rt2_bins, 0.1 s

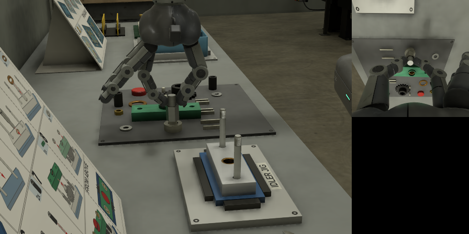R 496 97 937, 0 0 -100, 98 18 0, 13, tips 0 -19 176, 30 124 157, 0 17 178, -30 124 157. Camera 372 994 1231, 12 -93 -35, -99 -12 -2

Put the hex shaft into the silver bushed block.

0 128 128 128 128 128 128 255 128 133 125 128 127 129 128 121 123 128 127 129
